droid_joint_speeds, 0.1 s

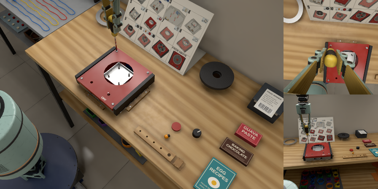R joints 65 19 115 0 46 169, 296 -562 216, 0 0 -100, -80 -60 0, 30. Torso joints 75. Base. Camera -534 -585 947, 54 -6 -84, -12 -99 0

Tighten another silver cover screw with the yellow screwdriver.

[0.00, 0.00, 0.00, 0.00, 0.00, 0.00, 0.89, 0.000, 0.000, 0.000, 0.00]
